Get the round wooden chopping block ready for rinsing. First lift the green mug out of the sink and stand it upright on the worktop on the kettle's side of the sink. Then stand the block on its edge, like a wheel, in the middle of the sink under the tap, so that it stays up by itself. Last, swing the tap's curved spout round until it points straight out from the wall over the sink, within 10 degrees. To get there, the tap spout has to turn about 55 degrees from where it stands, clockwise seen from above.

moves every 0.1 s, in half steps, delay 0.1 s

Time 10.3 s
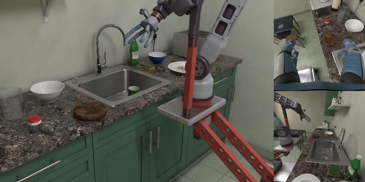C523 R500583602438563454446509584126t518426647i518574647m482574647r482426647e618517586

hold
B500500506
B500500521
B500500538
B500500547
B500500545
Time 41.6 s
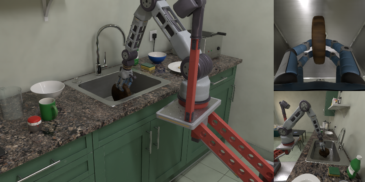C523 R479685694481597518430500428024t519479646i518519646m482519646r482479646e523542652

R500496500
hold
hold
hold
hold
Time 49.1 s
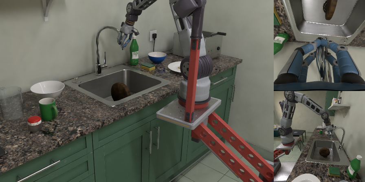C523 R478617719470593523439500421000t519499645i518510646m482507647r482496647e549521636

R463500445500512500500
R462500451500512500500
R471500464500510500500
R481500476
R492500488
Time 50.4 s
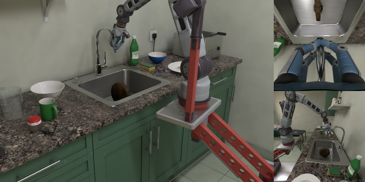C523 R468617704473593526430500429000t519499645i518510646m482507647r482496647e546519629

R502498499t500468502i500527501m500530500r500468500
Ri500528502m500532501r500468501
Rt500480500m500523500
Rm500509499
R503498501i500503500
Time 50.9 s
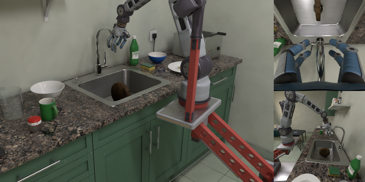C523 R468617704473593526430500428056t519465647i518537647m482538647r482464647e547519628

R508498494
R518494483
R532488469
R548480453
R561474440
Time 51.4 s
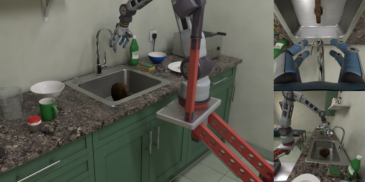C523 R473615699473593526430500428060t519462647i518538647m482538646r482462647e550517625

R566470433
R564472437
R556476447
R539484464
R523490477
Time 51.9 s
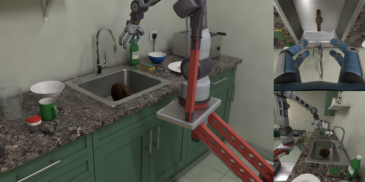C523 R490608683473592527430500428060t519462647i518538647m482538646r482462647e567511609

R509496489
hold
hold
hold
hold
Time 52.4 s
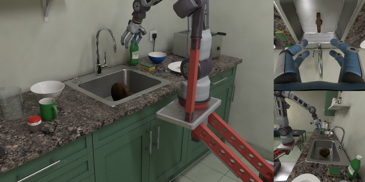C523 R492607681473593526430500428060t519462647i518538647m482538646r482462647e571510605

hold
hold
hold
hold
hold
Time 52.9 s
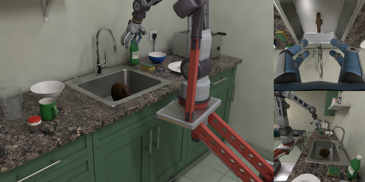C523 R492607681473593526430500428060t519462647i518538647m482538646r482462647e571510606

hold
hold
hold
hold
hold
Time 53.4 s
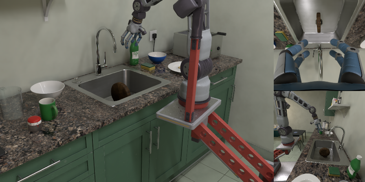C523 R492607681473593526430500428060t519462647i518538647m482538646r482462647e571510606

done
